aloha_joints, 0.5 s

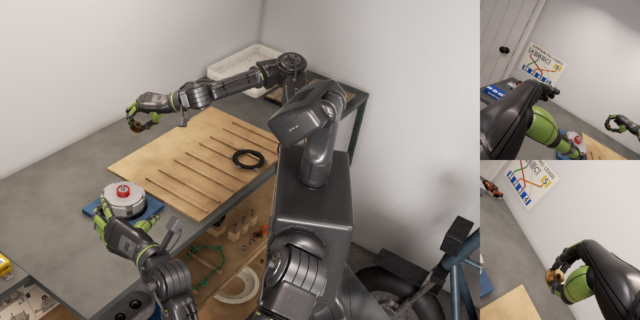R joints -21 106 19 120 41 -41 62, 522 -383 208, 45 -16 -88, 89 8 44, 19, tips 16 30 123, 24 62 125, 6 64 125, -10 42 56, -22 42 51. L joints 23 46 -3 140 65 -50 80, 407 107 304, 16 -96 -24, -97 -10 -24, 96, tips 15 12 123, 21 -106 124, 4 -106 125, -13 -107 122, -28 -104 102. Torso joints 381. Base. Camera 135 987 1107, 4 -81 -58, -99 -11 9
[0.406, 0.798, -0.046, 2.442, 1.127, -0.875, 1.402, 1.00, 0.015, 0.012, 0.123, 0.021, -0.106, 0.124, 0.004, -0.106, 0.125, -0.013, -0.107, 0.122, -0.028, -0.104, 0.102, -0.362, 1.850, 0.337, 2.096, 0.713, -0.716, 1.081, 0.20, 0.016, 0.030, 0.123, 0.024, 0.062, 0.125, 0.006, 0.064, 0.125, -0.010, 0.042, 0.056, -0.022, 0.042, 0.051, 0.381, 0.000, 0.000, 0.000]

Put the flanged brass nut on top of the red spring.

[0.407, 0.798, -0.046, 2.441, 1.128, -0.875, 1.403, 1.00, 0.015, 0.012, 0.123, 0.021, -0.106, 0.124, 0.004, -0.106, 0.125, -0.013, -0.107, 0.122, -0.028, -0.104, 0.102, -0.564, 2.240, 0.445, 1.998, 1.208, -0.585, 1.017, 0.04, 0.017, 0.049, 0.117, 0.022, 0.054, 0.122, 0.006, 0.053, 0.121, -0.010, 0.043, 0.056, -0.022, 0.042, 0.051, 0.380, 0.000, 0.000, 0.000]
